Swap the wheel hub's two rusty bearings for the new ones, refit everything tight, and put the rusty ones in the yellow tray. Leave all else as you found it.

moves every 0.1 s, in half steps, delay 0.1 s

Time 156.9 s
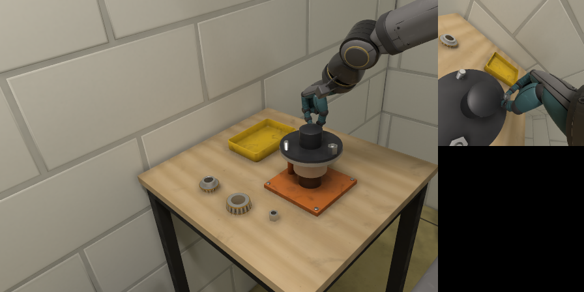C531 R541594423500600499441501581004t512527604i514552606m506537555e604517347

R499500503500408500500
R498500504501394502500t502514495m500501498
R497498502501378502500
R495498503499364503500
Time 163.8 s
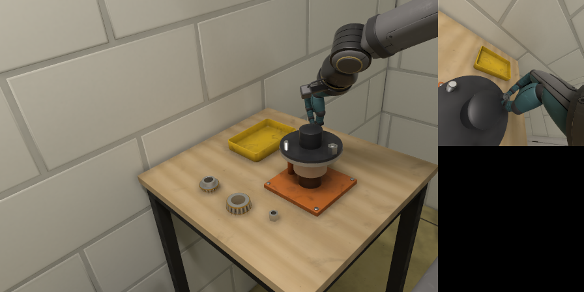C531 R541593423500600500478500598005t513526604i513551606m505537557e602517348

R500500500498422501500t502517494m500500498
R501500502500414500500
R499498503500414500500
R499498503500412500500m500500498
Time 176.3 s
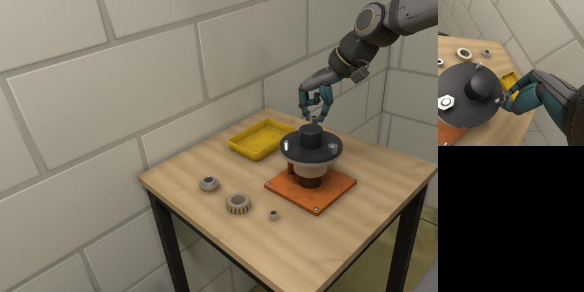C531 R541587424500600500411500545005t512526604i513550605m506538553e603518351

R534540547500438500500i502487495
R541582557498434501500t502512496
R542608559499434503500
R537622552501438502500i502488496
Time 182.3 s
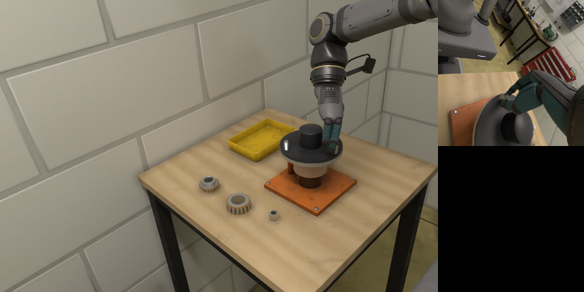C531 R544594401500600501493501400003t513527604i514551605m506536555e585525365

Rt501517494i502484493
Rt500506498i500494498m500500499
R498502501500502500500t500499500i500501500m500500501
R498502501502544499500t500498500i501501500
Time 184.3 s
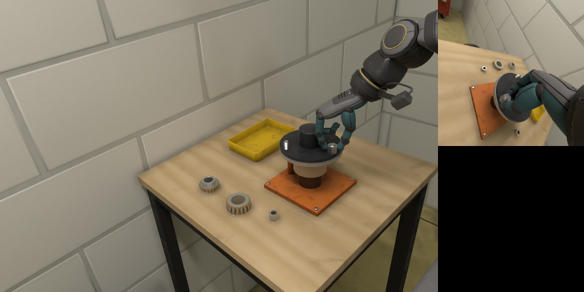C531 R544594401501600500400501505006t514526604i513554605m505537562e612517342

R495500503498358501500t501519492i503478491m500500497
R495500503499354503500t502522491i504477490
R497498502498354501500t501522491m500500497
R496498501498354501500i504480491m500500497
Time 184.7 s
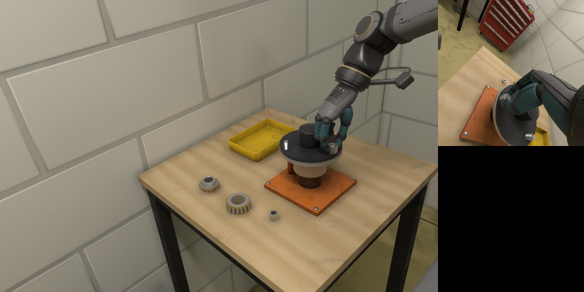C531 R544594401501600501422501438004t515527604i513550604m505537559e597519356

R497500499498354501500
R497500499498354501500m500500497
R496500498498360501500
R496498498497400499500
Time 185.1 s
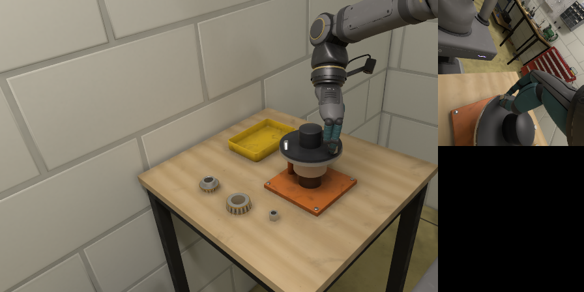C531 R544594401500600501493501400004t515527604i513551604m505537556e585525365

Rt500517494i503484494m500500499
Rt499506498i501495498
R497500499500502500500t499500500i500501500m500500501
R498500501500544500500t499499500i499501500
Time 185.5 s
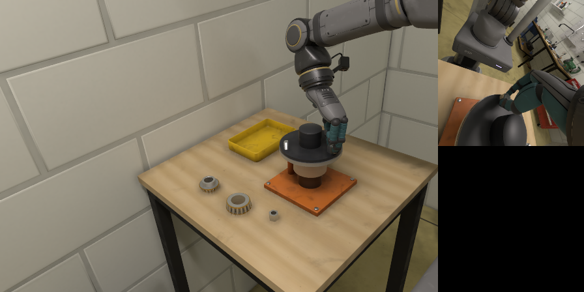C531 R544594401500600500514500401006t516525604i513552605m505537555e582526367

R499500503500590500500t499498500i499502500
R501498504500628500500t499498500i500502500
R502498503500642500500t500497500i500503500
R502498503500646500500
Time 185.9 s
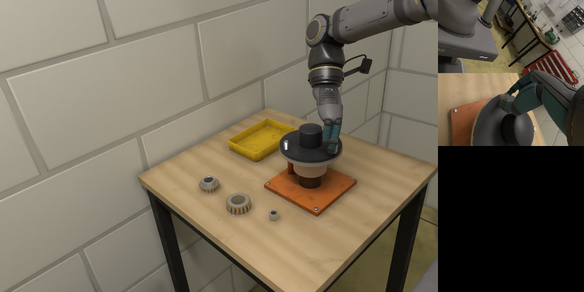C531 R544594401500600500448501415010t515523604i513555605m505537556e589522362

R502498503500644500500t500499500i500501500
R504498502500644500500t500499500m500500501
R504498502500644500500t499499500i500501500m500500502
R503500501500644500500m500501503
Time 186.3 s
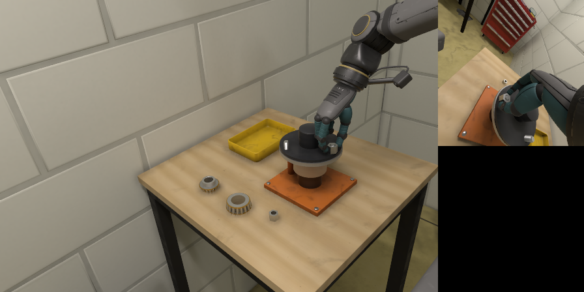C531 R544594401501600500402501481012t515521604i513556605m505537557e604517349

R503500501501634502500t498503500i500499500m500500506
R501498502501596502500t498505500i500495500
Ri501492501
Rt500504500i500502500
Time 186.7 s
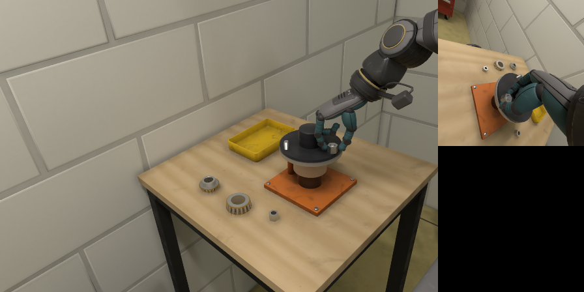C531 R544594401500600500405500533007t513525604i513554606m505536562e614518338

Rt500504500
R501502504t501508498i501491497m500501500
Rt502516494i503480494m500500498
Rt502523490i504474490m500500497
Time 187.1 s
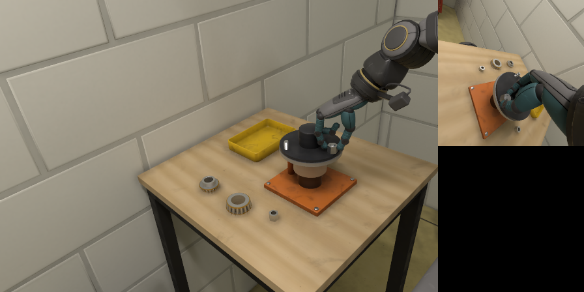C531 R545594401500600500406500533005t513527604i514553605m505536562e615518338

hold
Rt502523490m500500497
hold
R499502503500476500500t502520492i504480491m500500497
R499502503500434500500t501518493i503481492
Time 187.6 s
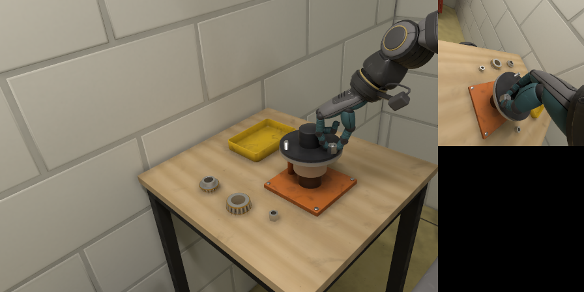C531 R544594401500600500404500527004t513527604i513551605m505536557e614518339

R499502503500392500500t501517494i503482493m500500497
R498500504500366500500i503483494
R498500504498356501500t501516494m500500498
R498500504498352501500i503484494m500501498
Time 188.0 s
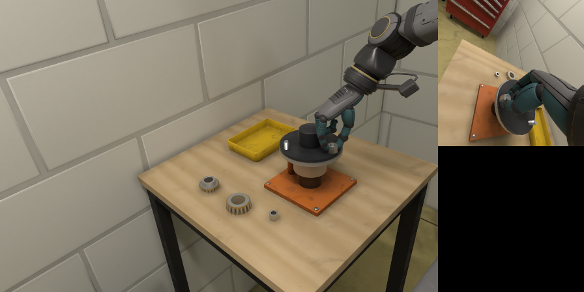C531 R544594401501600501406501466004t513527604i513551605m505536555e604517350

R498502504498352501500t501516494
R497502502498352501500t500515495
R498502501498354501500m500501499
R498500501498354501500
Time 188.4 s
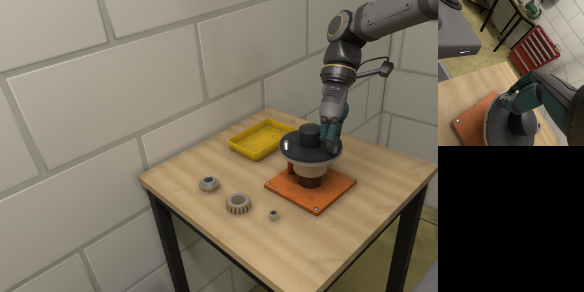C531 R544594401500600501463501407005t514527604i513551605m505538553e588523363

R498500501497378499500
R497500502499422498500
Rt500508498i501492498
Rt500499500i500499500
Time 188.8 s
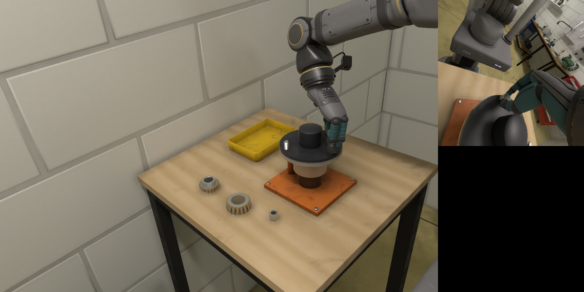C531 R544594401500600500516500401005t514527604i513552605m505538553e582526366

R498502501500524500500i500501500
R498502501500570500500t500498500i500501500
R499500503500612500500t499498500i500502500
R502498503501636502500t500497500i500502500
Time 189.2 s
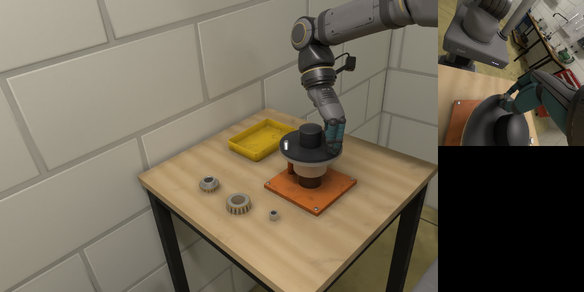C531 R544594401501600501477501403009t514524604i513554606m505538553e585525365

R502498503501642502500t500497500i500503500
R502498503499644503500
R502498503498646501500m500499502
R501500502498646501500t500499500m500499505
